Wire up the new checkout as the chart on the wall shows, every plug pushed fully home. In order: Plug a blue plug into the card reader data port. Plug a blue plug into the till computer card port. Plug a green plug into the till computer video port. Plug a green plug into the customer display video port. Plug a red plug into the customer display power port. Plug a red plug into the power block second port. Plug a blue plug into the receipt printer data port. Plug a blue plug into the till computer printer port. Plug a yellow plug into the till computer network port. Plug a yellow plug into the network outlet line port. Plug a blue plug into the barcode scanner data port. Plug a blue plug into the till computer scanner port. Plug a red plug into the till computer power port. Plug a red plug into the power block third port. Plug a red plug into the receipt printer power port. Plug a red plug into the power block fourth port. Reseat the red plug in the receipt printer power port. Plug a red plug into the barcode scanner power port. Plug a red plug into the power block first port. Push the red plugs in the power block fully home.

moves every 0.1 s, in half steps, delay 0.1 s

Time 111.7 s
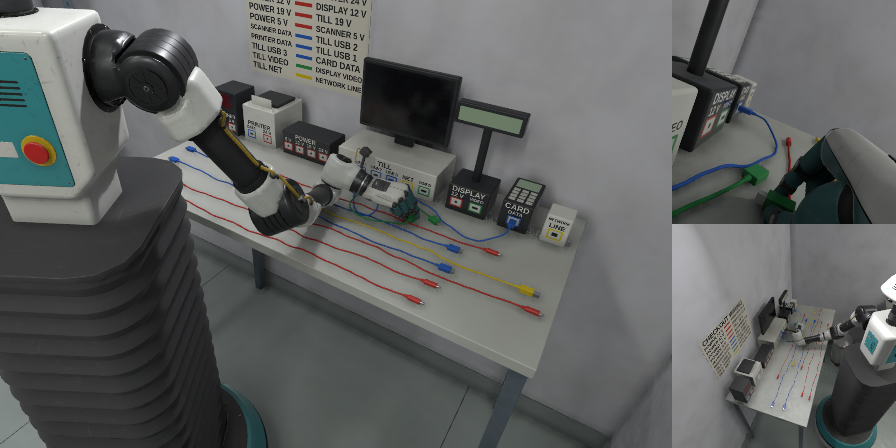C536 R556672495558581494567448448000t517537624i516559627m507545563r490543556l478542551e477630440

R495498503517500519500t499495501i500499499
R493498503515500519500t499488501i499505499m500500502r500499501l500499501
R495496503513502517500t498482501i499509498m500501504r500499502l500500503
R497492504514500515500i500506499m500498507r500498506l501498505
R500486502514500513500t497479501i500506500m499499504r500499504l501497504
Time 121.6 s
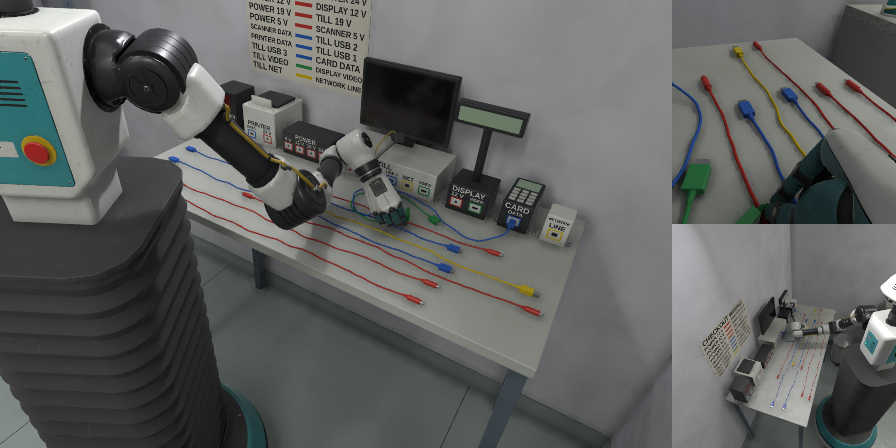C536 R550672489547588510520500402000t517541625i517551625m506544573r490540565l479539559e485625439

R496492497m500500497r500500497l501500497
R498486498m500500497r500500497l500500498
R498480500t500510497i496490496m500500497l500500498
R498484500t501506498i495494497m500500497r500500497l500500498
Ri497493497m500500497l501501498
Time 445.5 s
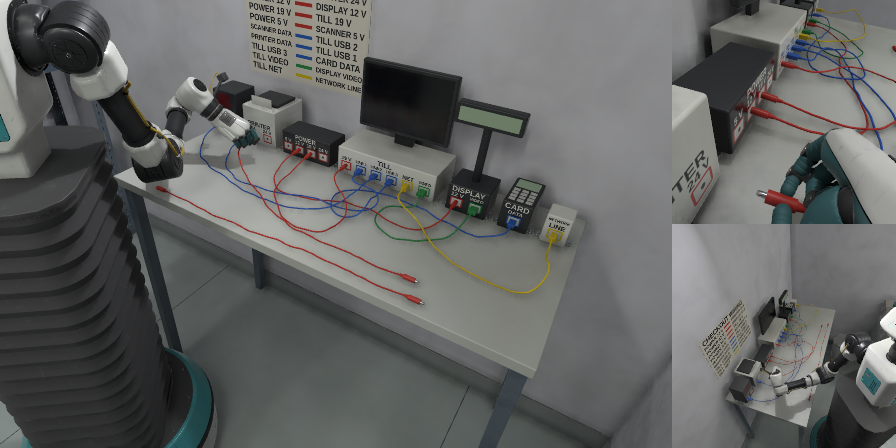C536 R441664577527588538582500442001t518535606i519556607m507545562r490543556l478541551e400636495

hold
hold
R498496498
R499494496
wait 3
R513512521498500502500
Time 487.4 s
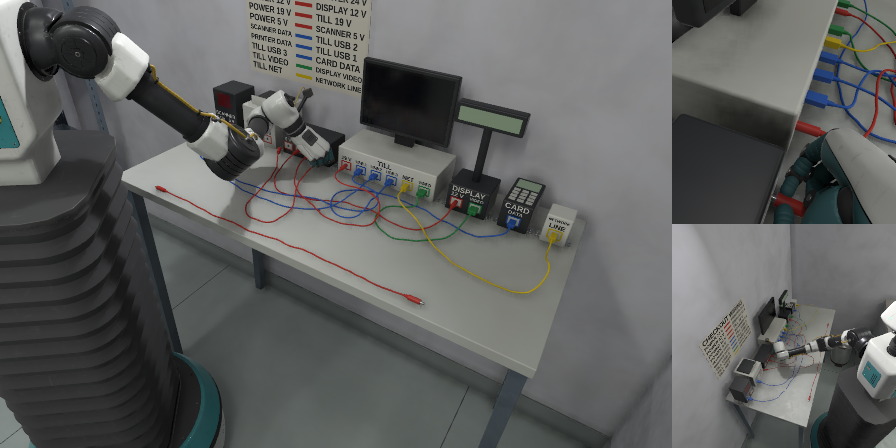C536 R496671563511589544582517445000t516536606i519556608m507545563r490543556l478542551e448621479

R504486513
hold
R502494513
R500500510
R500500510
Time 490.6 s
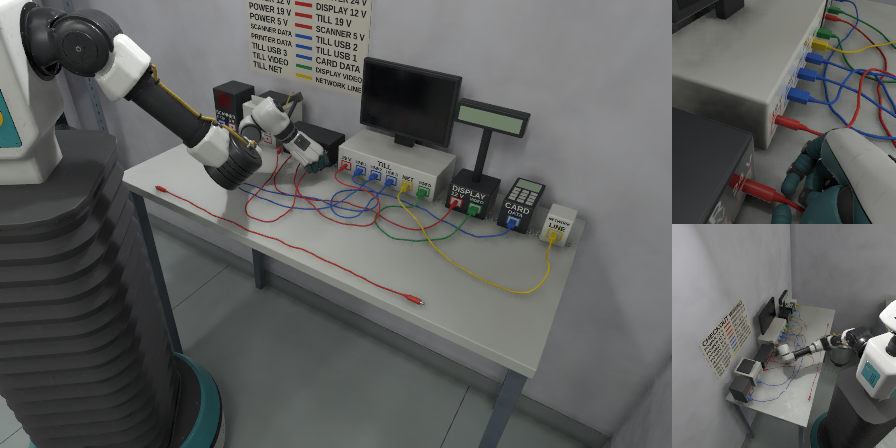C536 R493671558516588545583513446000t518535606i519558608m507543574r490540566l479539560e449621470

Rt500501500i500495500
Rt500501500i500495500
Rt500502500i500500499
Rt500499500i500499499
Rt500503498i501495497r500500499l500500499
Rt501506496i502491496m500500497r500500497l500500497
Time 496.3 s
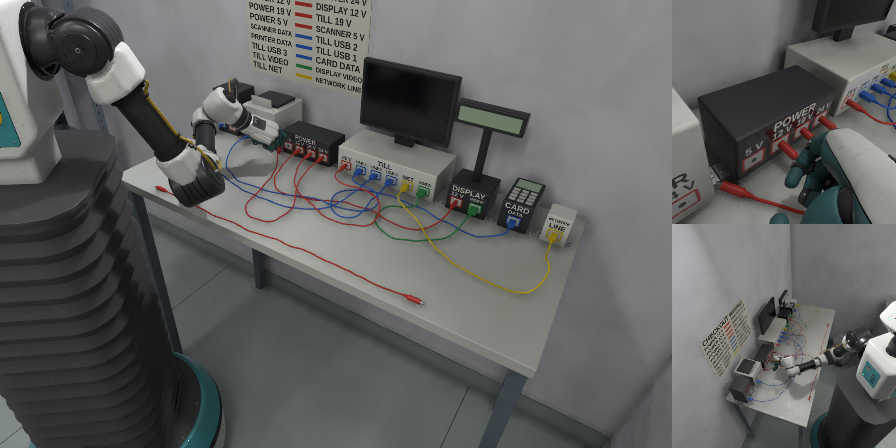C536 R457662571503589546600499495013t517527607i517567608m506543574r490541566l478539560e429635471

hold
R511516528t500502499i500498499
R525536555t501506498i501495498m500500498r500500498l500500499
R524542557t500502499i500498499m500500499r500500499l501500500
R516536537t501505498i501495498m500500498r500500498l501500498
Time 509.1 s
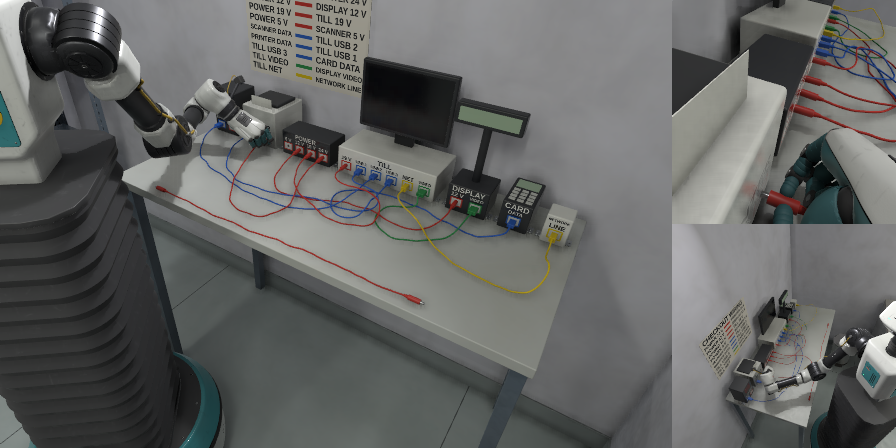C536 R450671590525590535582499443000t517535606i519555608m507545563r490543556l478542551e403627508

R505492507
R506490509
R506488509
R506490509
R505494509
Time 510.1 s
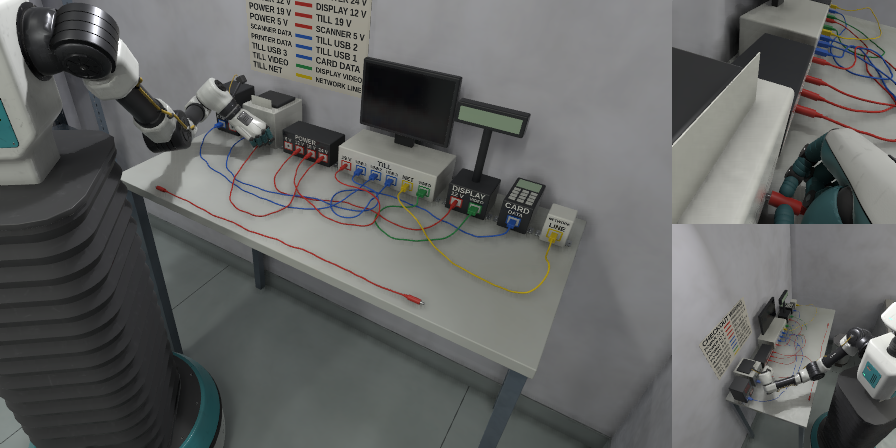C536 R450671591525590534581499442000t516535606i519555609m507545563r490543556l478542551e403625511

R505488509
R504488511
R504492511
R505500509
R503502507
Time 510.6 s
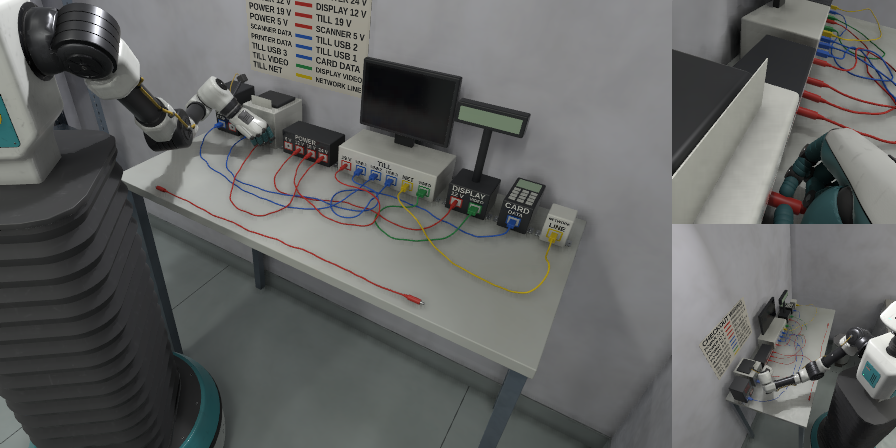C536 R451671592525591534581499442000t516535606i519555609m507545563r490543556l478542551e403624512

R503502507
R503500507t506518490i504482486
R503494509
R505492509
R505494509
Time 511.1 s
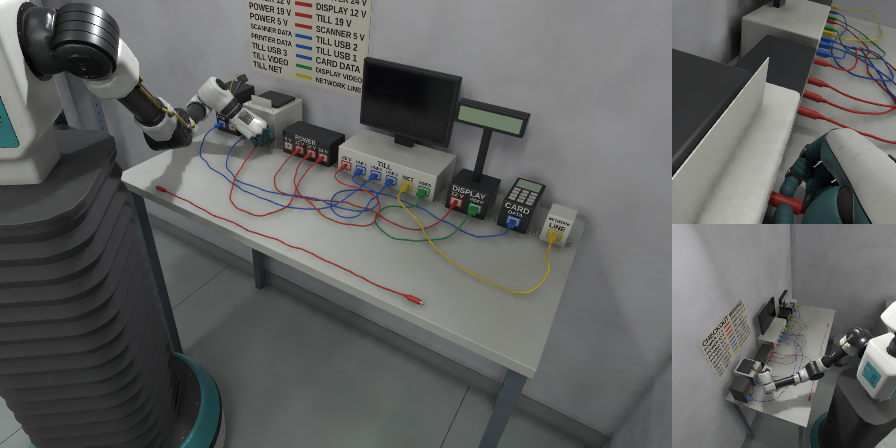C536 R451671592525591534581499442000t516535606i519555608m507545563r490543556l478542551e403624512

R505496509
hold
hold
R502496502
R496496497t505514494i503486491
R496496497t502505498i501495497
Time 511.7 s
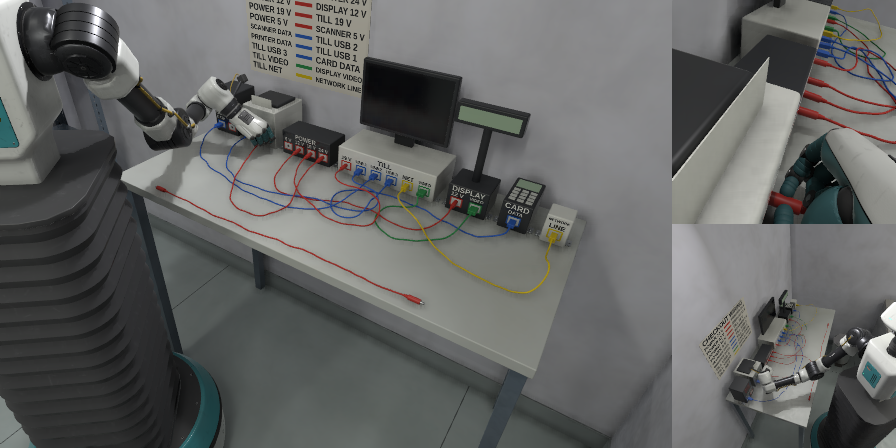C536 R451671592525591534581499442000t516535606i519555608m507545563r490543556l478542551e404624512

R496496497t499499500i500501500
Rt499497500i499503500
Rt499495500i499505500
Rt500492500i499509499m500499505r500498503l500498504
Rt501496500m500499506r500499503l500499503
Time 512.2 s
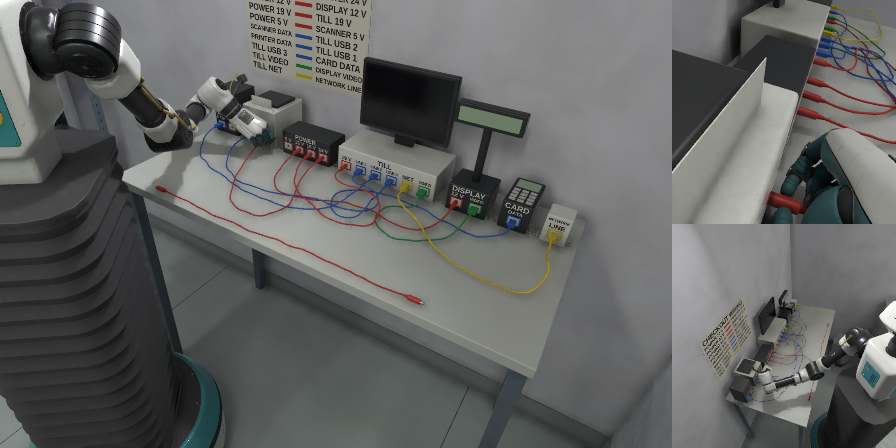C536 R451671592525591534581499442007t516530606i518560608m507545563r490543556l478542551e403625511

Rt502500500i500503499m499500506r500498506l501498506
Rm499500506r500499503l501499504
Ri500499500m500499505l500500503
R498494498m500500502r500500502l500500502
R495476493m500500502
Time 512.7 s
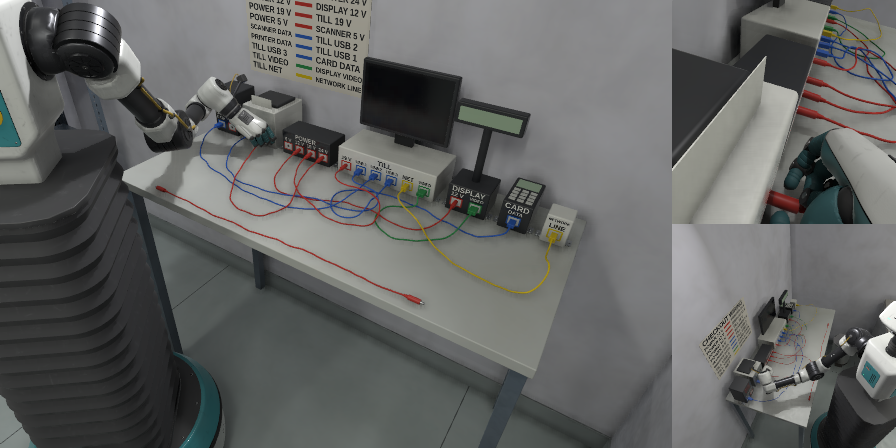C536 R451671592525591534581499442010t518529606i518565607m506543573r490541562l478539557e403625511

R490458486t500498500i500502500r500500502
R483450471500490500500r500500502l501500501
R473454455500480500500
R471464446502470500500
R471472446502464500500r500499501
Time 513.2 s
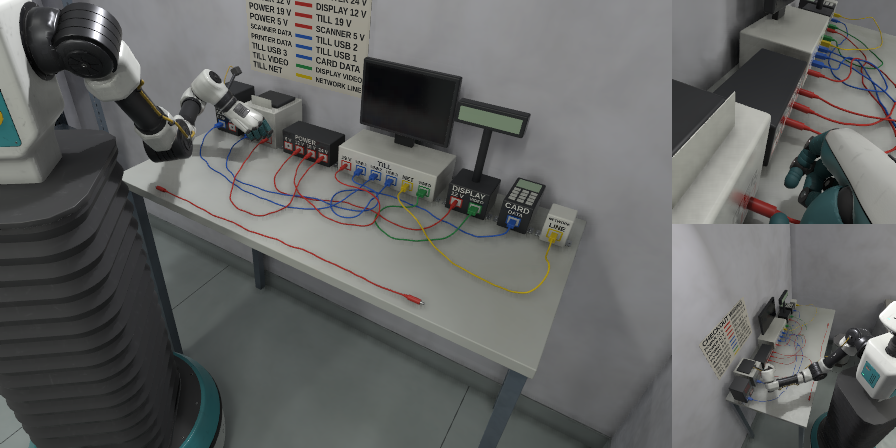C536 R447662587523591536585499447013t518527606i518567608m506544574r490541565l479539559e404630504

R473480448500462500500
R472482450500462500500
R470486450502460500500
R471488448502460500500
R471492446502460500500
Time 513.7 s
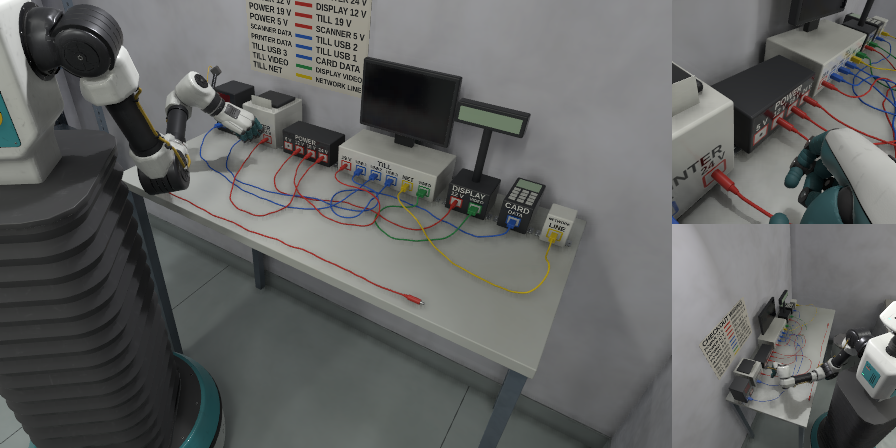C536 R439657573508590543598500481013t518527606i518567608m506544574r490540566l479539559e407640478

R471494448502460500500
R471496448500460500500
R471496448500462500500
R470498450502462500500
R468500450502460500500
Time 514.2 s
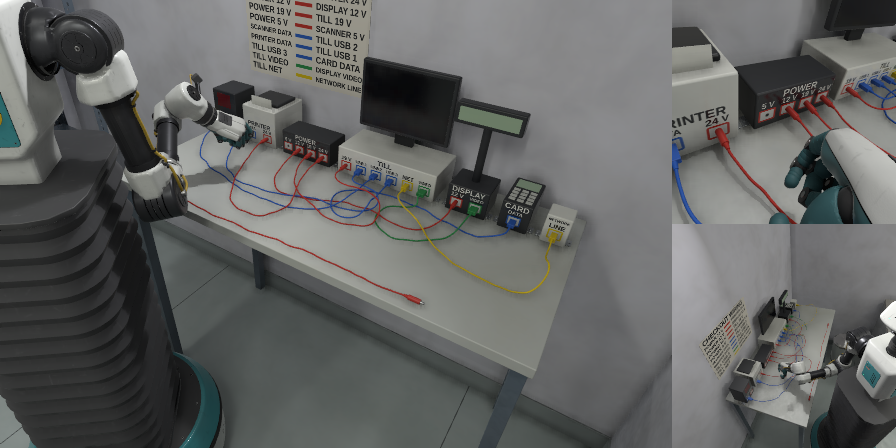C536 R431656559493590543599500516013t518527606i518567608m506544574r490540566l479539559e411641456

R468498450502460502500
R470498450500460502500
R470500450500460500500
R470504452502460500500
R470508452502460502500
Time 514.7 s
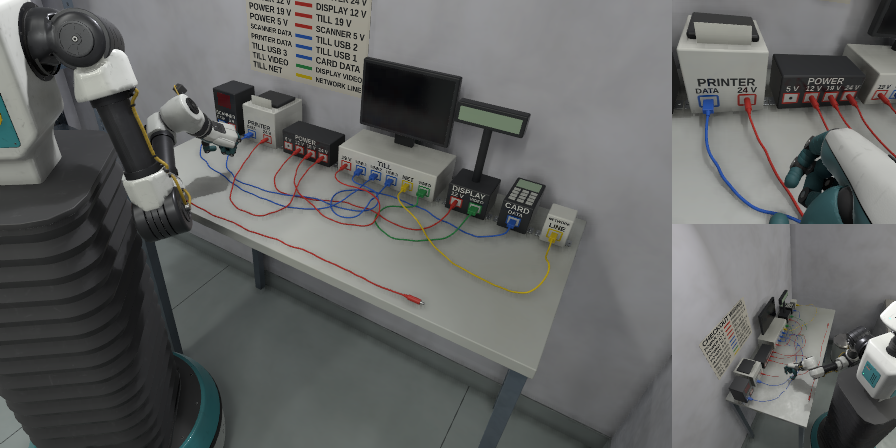C536 R423657546478589539587500549013t518527606i518567608m506544574r490540566l479539559e421634436

R470510454502460502500
R470514454500460500500
R470516454500462500500
R469518456502462500500
R471516458502462502500
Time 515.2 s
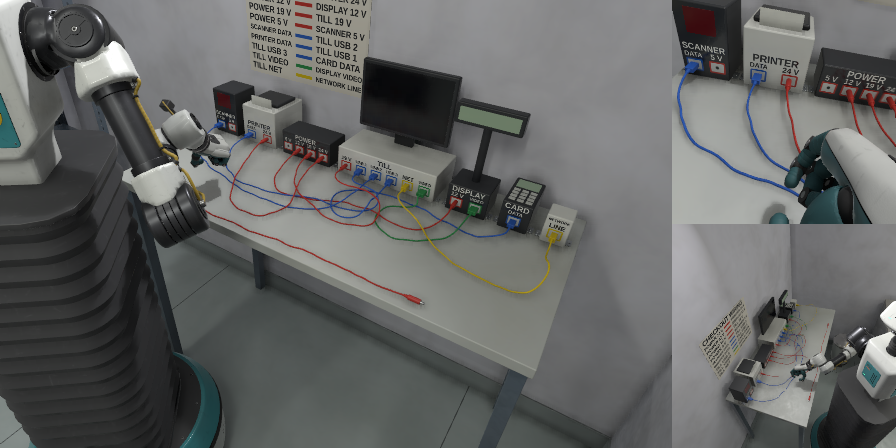C536 R417660535466589531568500574013t518527606i518567608m506544574r490540566l479539559e433623423

R480510474500476502500
hold
hold
R495498503500500500500
hold
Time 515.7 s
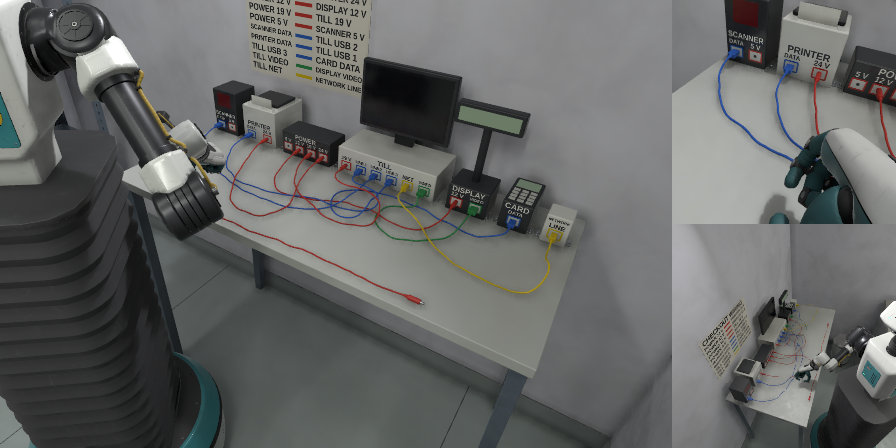C536 R413662529460588525554500584013t518527606i518567608m506544574r490540566l479539559e440615418

B499503500
B495511500
B490523500
B486533500
R489494496 B484539500
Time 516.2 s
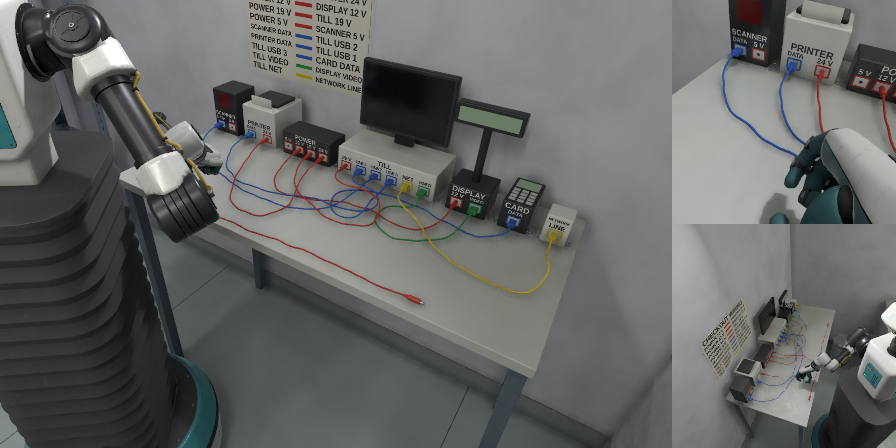C536 R408663526460588525554501584013t518527606i518567608m506544574r490540566l479539559e431616413

B484539500
B486535500
B490526500
B495513500
hold
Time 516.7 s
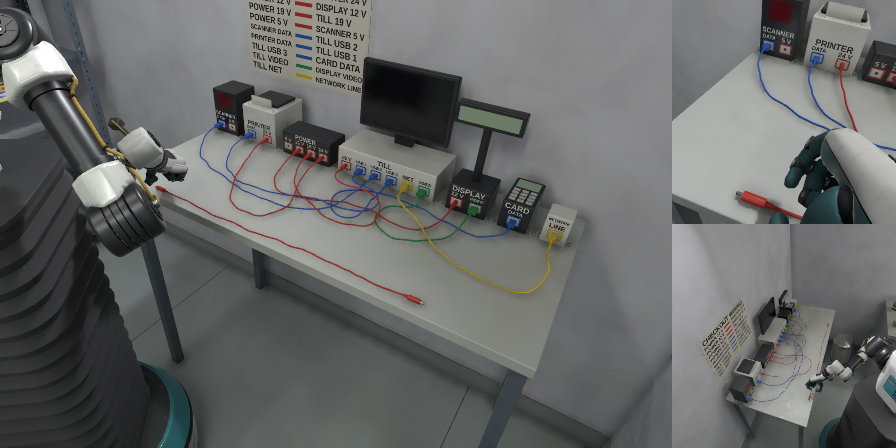C536 R390662516461588525554500584013t518527606i518567608m506544574r490540566l479539559e419615407

hold
hold
hold
hold
hold
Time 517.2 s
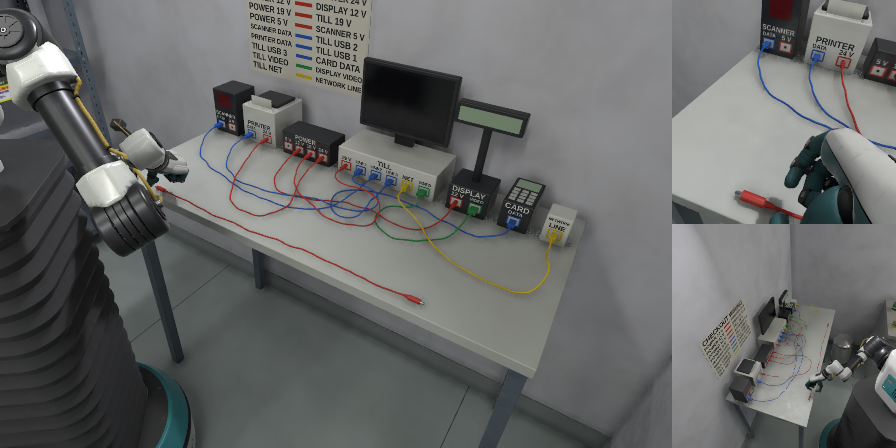C536 R391663517460588525554500584013t518527606i518567608m506544574r490540566l479539559e418615406

hold
hold
hold
hold
R490526521
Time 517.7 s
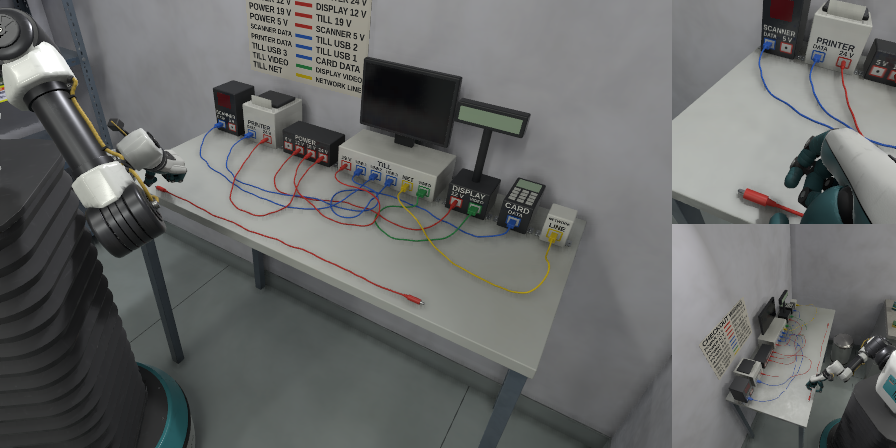C536 R390662516460588525554500584013t518527606i518567608m506544574r490540566l479539559e418615406

R481552539
R478556543
R482544533
R488534520
R492526511t500505500i500495500
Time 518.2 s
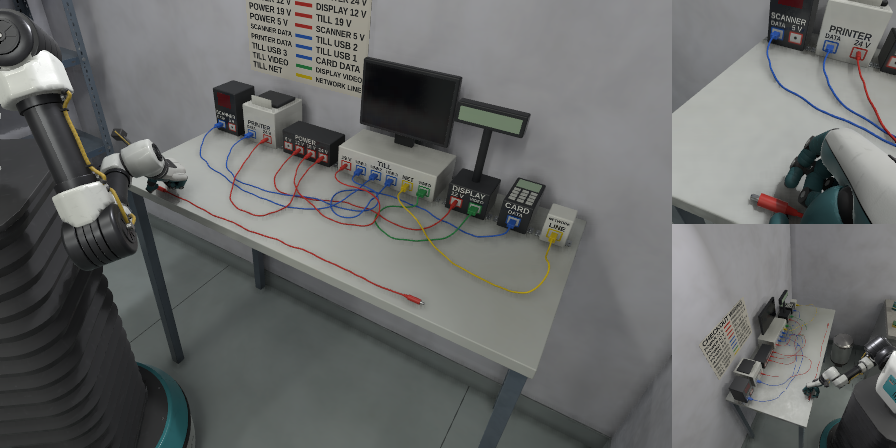C536 R387674524460588525554500584013t518527606i518567608m506544574r490540566l479539559e400629411

R495516503
R498508502i501495500
Ri501495500
Rt500501500i501495500
Rt499502500i500495500
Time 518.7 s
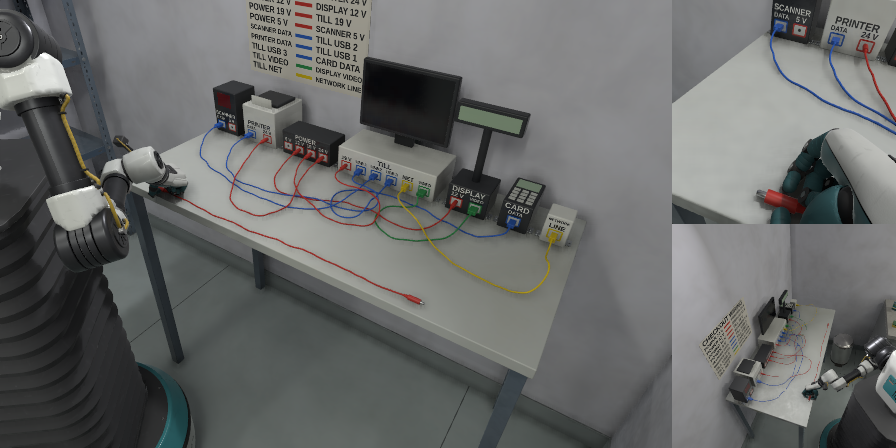C536 R387677524460588525554500584005t518532606i518561608m506543574r490540566l479539559e398630411

Rt499503500i500495500
Rt500502500i499500500
Rt501504498i501496497m500500499r500500499l500500499
Rt501509495i502491494m500500497r500500497l500500497
Rt501510494i502489493
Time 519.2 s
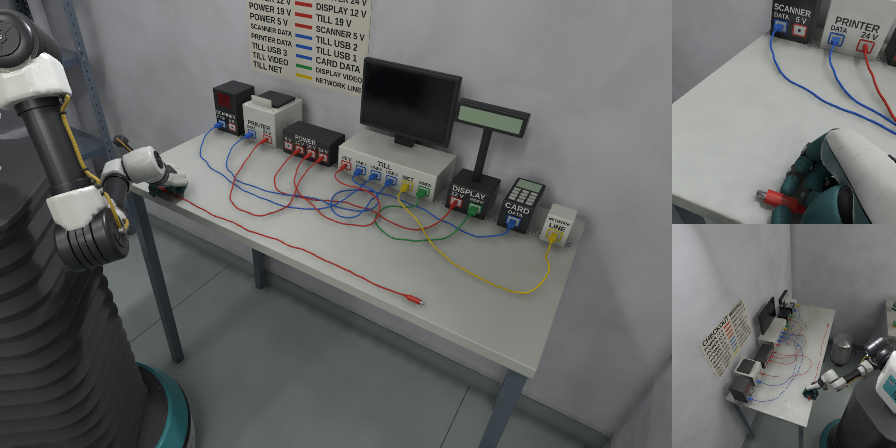C536 R387677524460588525554500584001t518534606i518557608m506543574r490540566l479539559e398630411

Rt500505497i501494497m500500497r500500497l501500497
Rt500503499i501495498m500500497r500500497
Rm500500497l501501498
Rm500500497r500500497l500500498
Rt500504498m500500497l500500498
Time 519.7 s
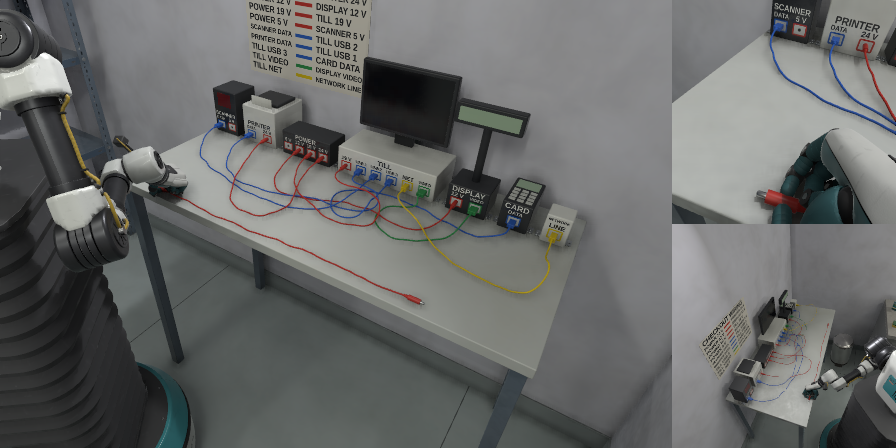C536 R387677524460588525554500584000t518535606i519556607m506544569r490540561l479539555e398630411

Rm500500497r500501497l500500498
hold
R498500502m500500497l500501499
R497502504
Rm500501498r499501499l500501499
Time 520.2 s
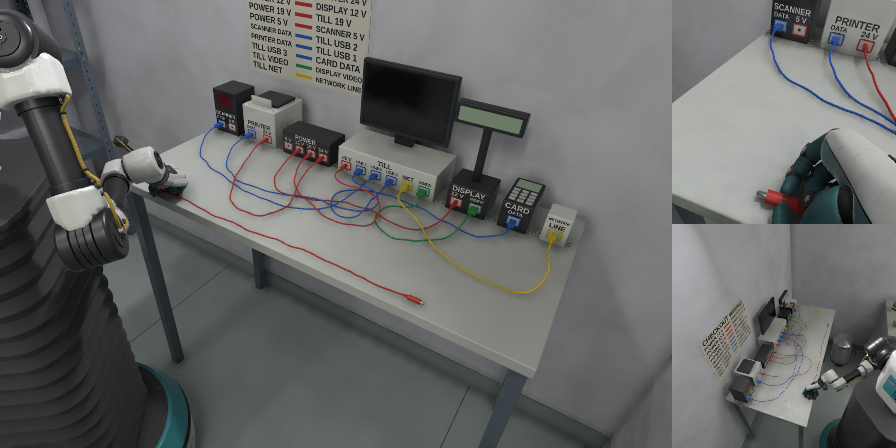C536 R387677524460588525554500584000t518535606i519556607m506544564r490541557l479540552e398630411

Rt501505498i501494497l500501499
Rt501507497i502493496r500501499
Rt501508496i502492495r500502499
R496488501t501510495i502490494
R498466502t501511494i501488493
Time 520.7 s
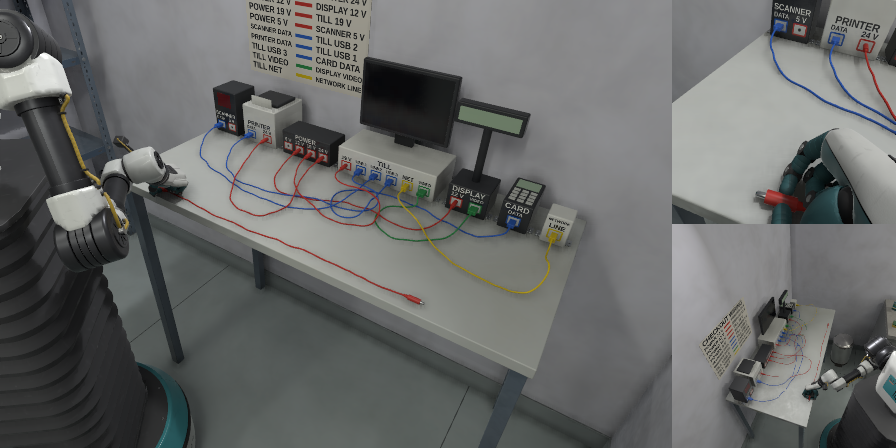C536 R387677525460588525554500584001t518535605i520556607m506545563r490543556l478541551e398630412

R503450507500508500500t501510495i499490494
R510448512500522502500t501506497i497494497
R515454517502532502500t502504498i500496498
R519462520500538502500t501504498
R520468522500540502500i501495497
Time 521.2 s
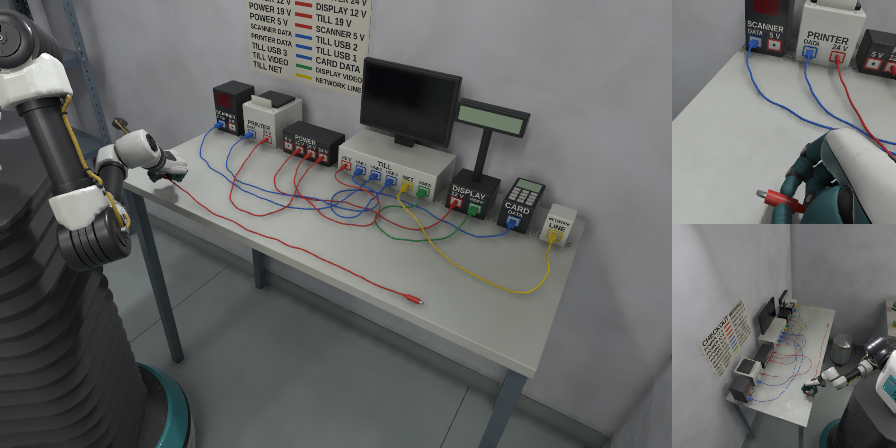C536 R390666527464588531566501575001t518535606i519556607m506545563r490543556l478541551e398630413

R520470524500540502500
R522474522500538502500
R522478522499538504500t500505497i501494497
R524482525499540504500t501504498i501495498
R524484527500540502500i501496498
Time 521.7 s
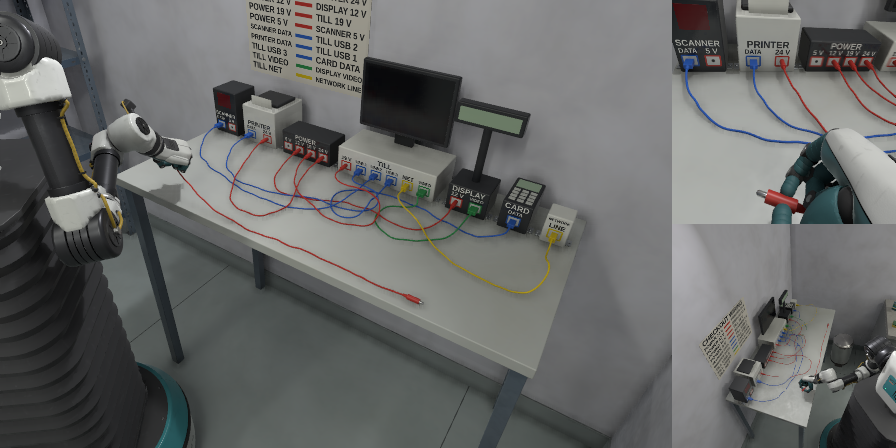C536 R397659533475587543590504544001t518535606i519556607m506545563r490543556l478541551e389637423

R526488527500538502500
R525492529500538502500t500504498
R527496529500538502500
R527498529500540502500i501495497
R528498527498540502500
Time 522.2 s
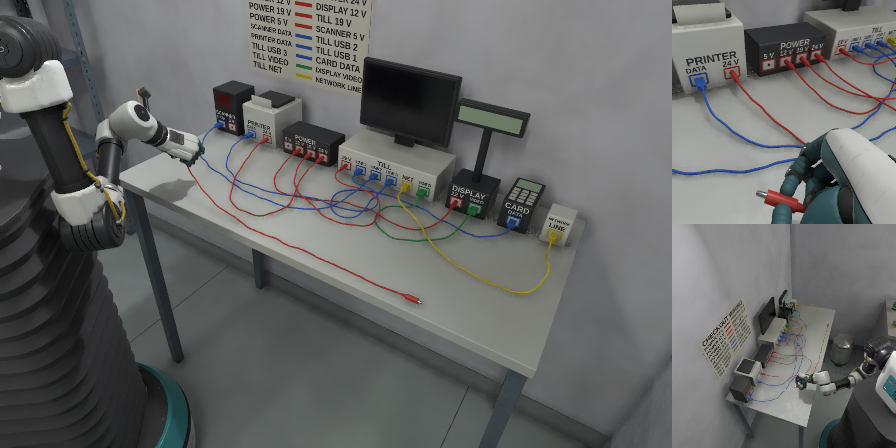C536 R404658540487586549599506515001t518535606i519556608m506545563r490543556l478541551e386640435

R529498530498540502500t501506498i501493497
R529498530500538502500t501507497
R529498530500538502500t501506497
R528500527499538504500
R525502529499540504500
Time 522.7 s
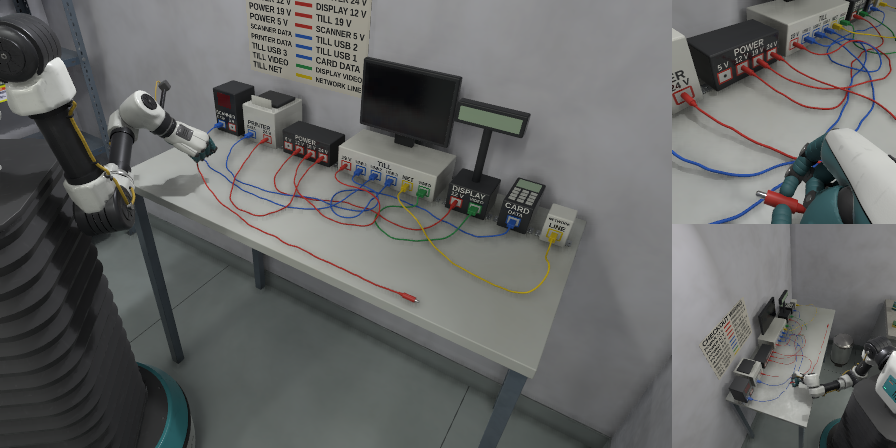C536 R413658547502586550598509481001t518535606i519556608m506545563r490543556l478541551e385642450

R526504527500540502500
R525508529500540502500
R526512527500538502500
R526514527499538504500
R526514525499538504500
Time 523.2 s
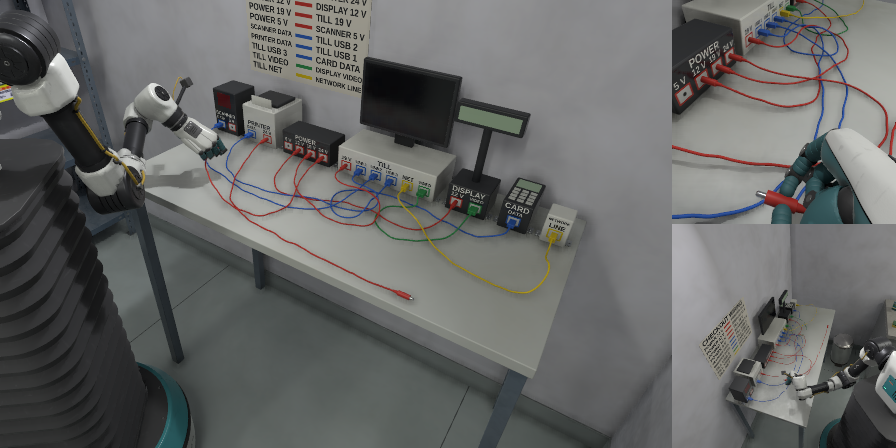C536 R421662555518587546583512446001t518535606i519556608m506545563r490543556l478541551e385639470

R526514527499540504500
R521510520500532502500
R508502510
hold
hold
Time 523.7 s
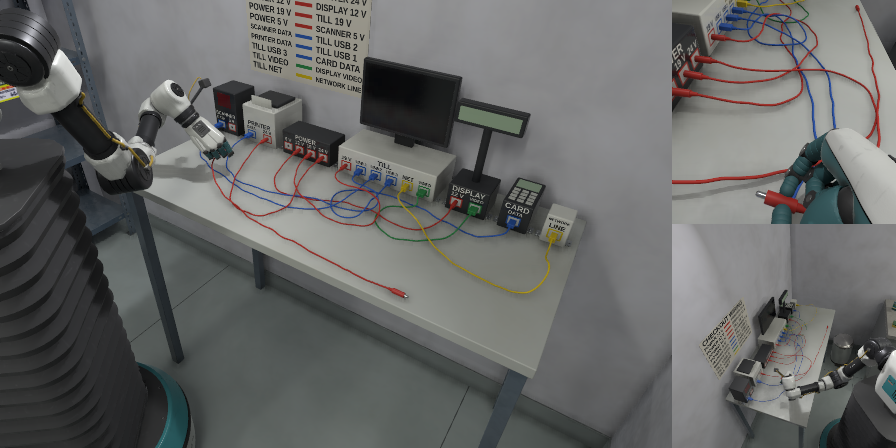C536 R426665559526587541570513429001t518535606i519556608m506545563r490543556l478541551e386635480

R498496498
hold
B503499503
B511495514
B523490527
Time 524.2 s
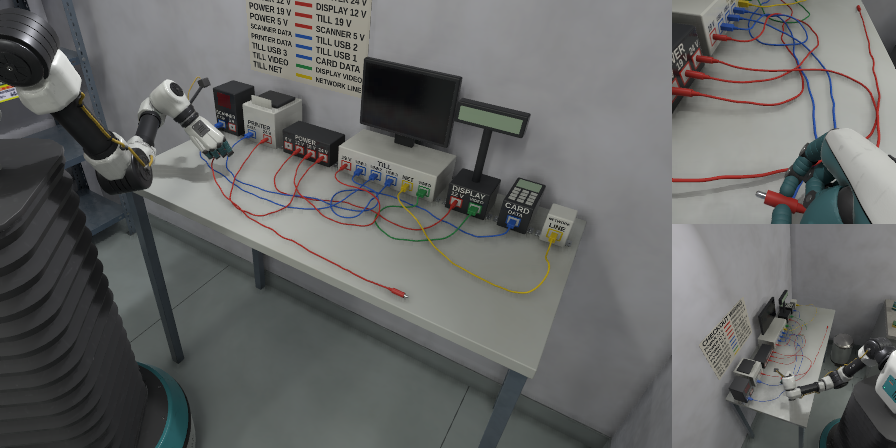C536 R424664561525587542571513431001t518535606i519556608m506545563r490543556l478541551e386635482

B532485538
B537483544
B537484544
B532486538
B522490526
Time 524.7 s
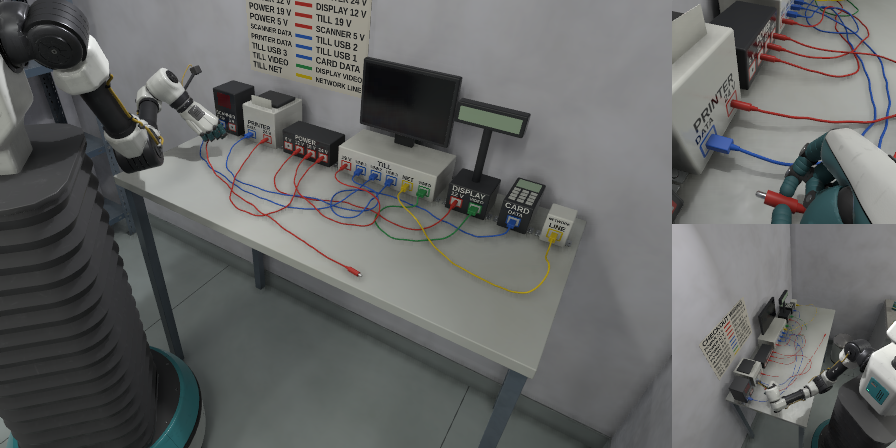C536 R411665595518588544580513442001t518535606i519556608m506545563r490543556l478541551e384635509

hold
hold
hold
hold
hold
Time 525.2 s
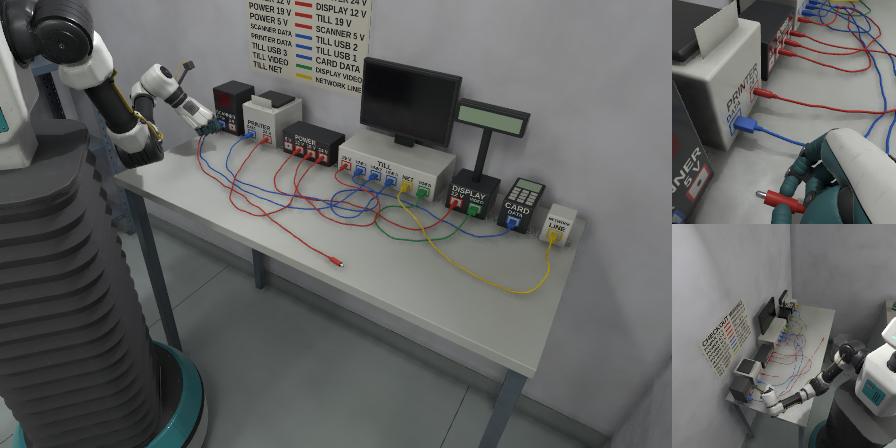C536 R408664596518587546581513443001t518535606i519556608m506545563r490543556l478541551e384635512

hold
hold
hold
hold
hold
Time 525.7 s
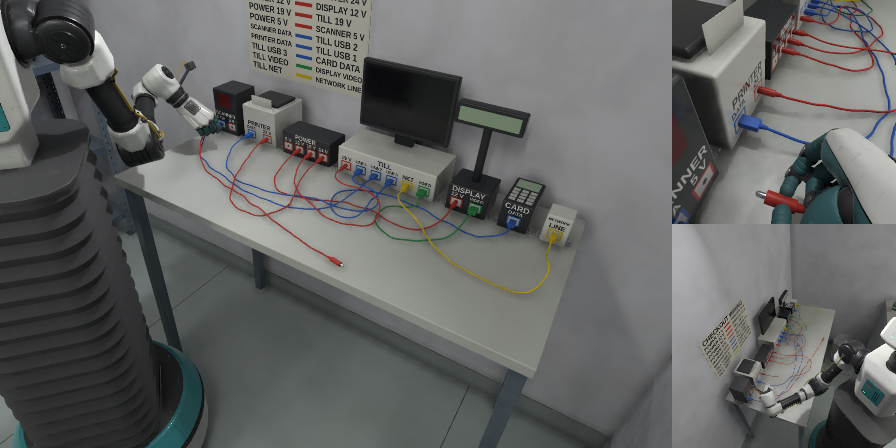C536 R408664598518587545581513443001t518534606i519556608m506545563r490543556l478541551e383635513

hold
hold
R515510521498500502500
R528522539493500503500
R532524546493502505500
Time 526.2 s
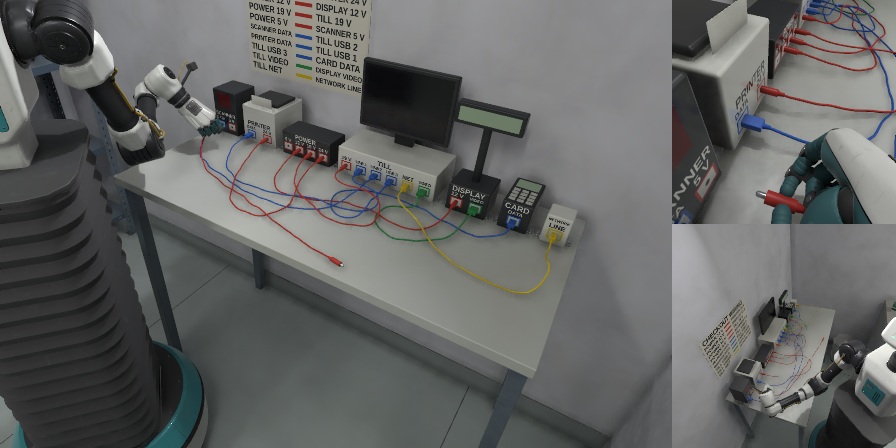C536 R411667602517588543581513443001t518535606i519556608m506545563r490543556l478541551e385633516

R528520539495502505500t501508497i501492496
R519512530498500502500t501509496i501491495
R513506519t501511495i502490494
R506500509t502509496i502491495
Rt501506497i501494496
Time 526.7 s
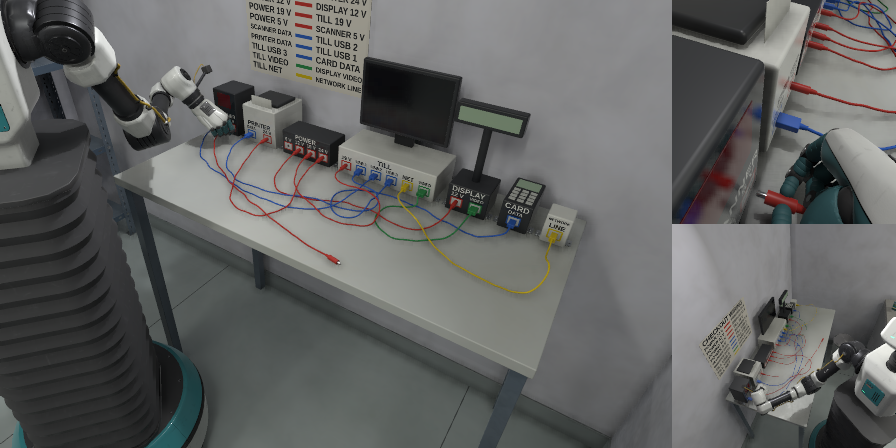C536 R416671609515590541581512442000t518535606i519556608m506545563r490543556l478541551e385629524

hold
hold
Ri501494497
hold
R499494496
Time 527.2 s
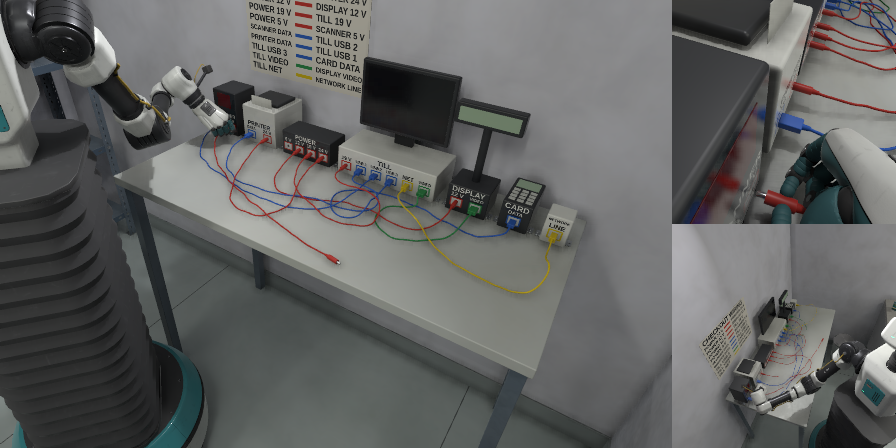C536 R416671609515590541581513442001t518535606i519556608m506545563r490543556l478541551e385629524

hold
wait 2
R500496498
R502496500500498500500
R504496503
R503496505
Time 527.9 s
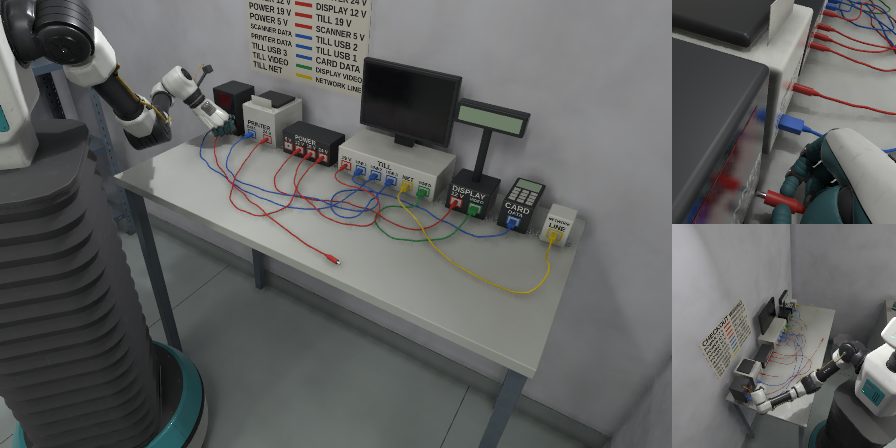C536 R417671609515590541581513443001t518535606i519556608m506545563r490543556l478541551e386629524

R503496505
R503496505
hold
Rt501507497i501493496
Rt502508496i502492495
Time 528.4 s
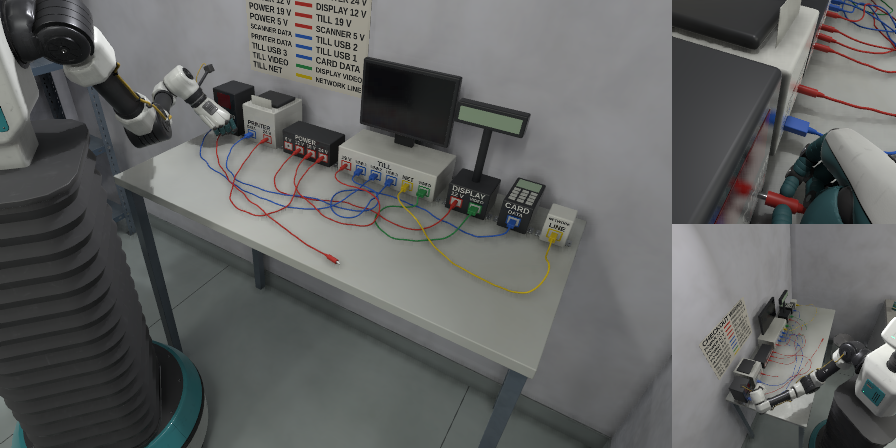C536 R417671610515590541581512443001t518534606i519556608m506545563r490543556l478541551e386628525

Rt502510495i502490494
Rt502511494i502489493
R500496500500502500500t502516491i503485490
R500496502500506500500t502518490i502483488
R499494506500508500500t503519489i501482487
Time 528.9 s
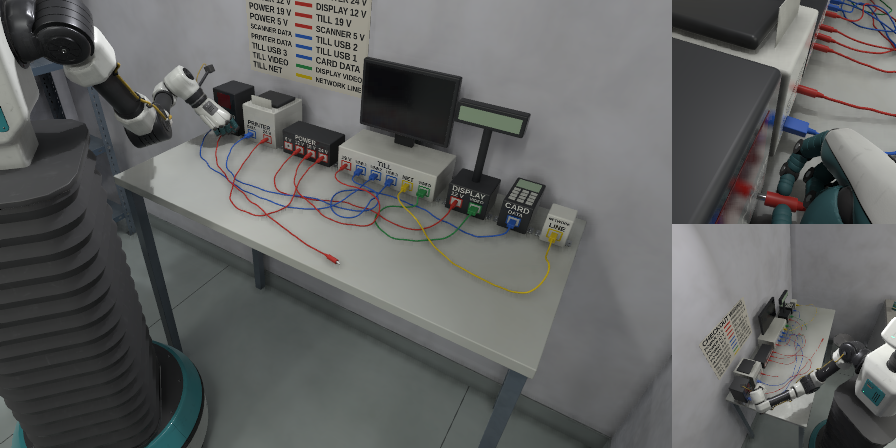C536 R418671610515590541581513442001t517535606i521556608m506545563r490543556l478541551e386628525

R499496506500508500500
R503496507500506500500
R507492507
R509490508
R507490507
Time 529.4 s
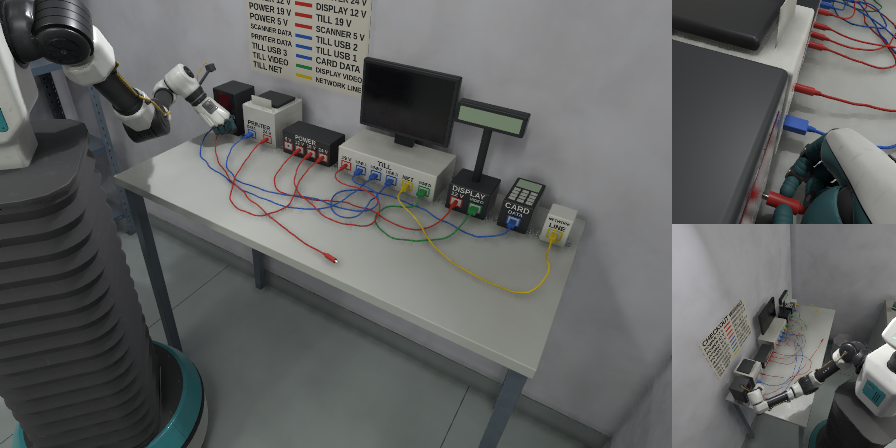C536 R417671611517590540578512439000t517535606i519556608m506545563r490543556l478541551e385626528

R507494507
R505502509
R505504509
R505502507
R505498507
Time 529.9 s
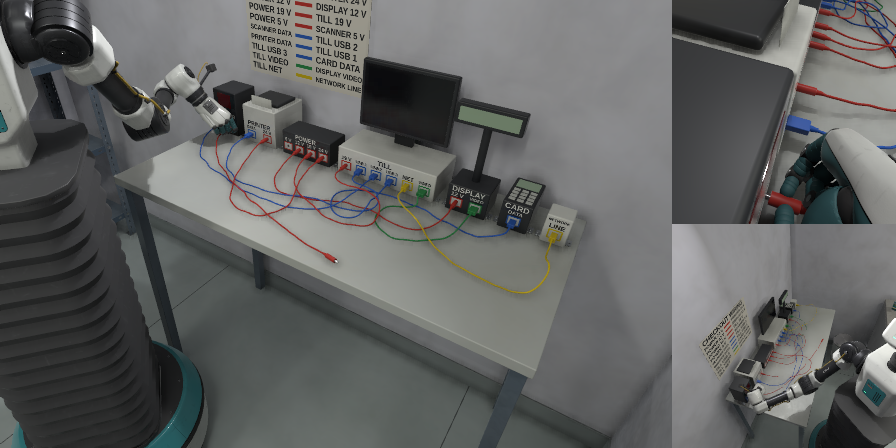C536 R418671612517590540578513439000t516535606i519556608m506545563r490543556l478541551e384625529

R505492507
R507488507
R506488509
R506492509
R505500509
